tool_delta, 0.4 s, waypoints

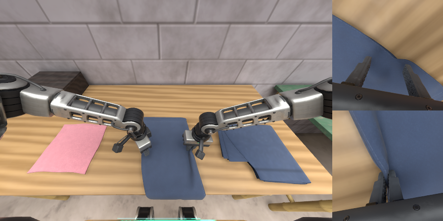R 114 518 222, -16 99 -1, -99 -16 0, 7. L -104 489 215, 0 100 1, -55 -1 83, 62. Base. Head 0 48. Camera 1335, 0 74 67, 100 0 0

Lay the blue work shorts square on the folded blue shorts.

R500500502500500500498 L498500500501500532506
